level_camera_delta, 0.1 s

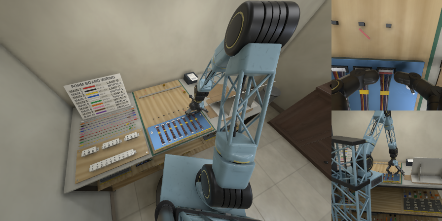R 242 798 549, 1 100 1, 93 -1 38, 27, tips 0 -27 158, 30 122 159, 0 24 160, -30 121 160. Base. Head 7 54. Camera 828, 0 81 59, 100 0 0

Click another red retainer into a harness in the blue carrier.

R500500500500500500499t500501500i500502498m500500500r500502498 B500500500
